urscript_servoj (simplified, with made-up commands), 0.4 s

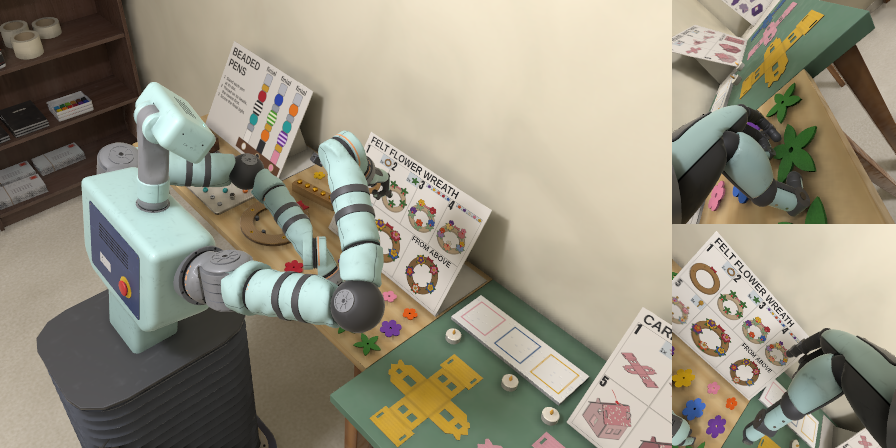R joints 94 97 -38 123 132 -112 90, 435 -282 361, 0 0 -100, 100 0 0, 61, tips 13 -11 103, 13 89 104, 5 37 63. L joints 95 0 -89 75 71 -44 45, 383 -270 -1, 1 -6 -100, -25 97 -7, 27, tips 12 -12 90, 13 -67 91, 5 -36 63. Torso joints 174. Base. Camera -309 -1052 1253, 48 57 -66, 77 -64 0
right: servoj([1.6489, 1.6921, -0.6680, 2.1508, 2.3073, -1.9587, 1.5780])
right: rq_move(63)
right: set_thumb([0.013, -0.011, 0.103])
right: set_index([0.013, 0.089, 0.104])
right: set_middle([0.005, 0.037, 0.063])
left: servoj([1.6639, 0.0015, -1.5496, 1.3161, 1.2353, -0.7679, 0.7921])
left: rq_move(171)
left: set_thumb([0.012, -0.012, 0.090])
left: set_index([0.013, -0.067, 0.091])
left: set_middle([0.005, -0.036, 0.063])
set_torso([0.174])
set_base([0.000, 0.000, 0.0000])

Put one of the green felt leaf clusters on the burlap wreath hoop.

right: servoj([1.6467, 1.6934, -0.6672, 2.1483, 2.3064, -1.9565, 1.5737])
right: set_thumb([0.013, -0.010, 0.103])
right: set_index([0.014, 0.089, 0.104])
left: servoj([1.6602, -0.0027, -1.5518, 1.3081, 1.2330, -0.7633, 0.7874])
left: rq_move(191)
left: set_thumb([0.013, -0.016, 0.090])
left: set_index([0.014, -0.061, 0.091])
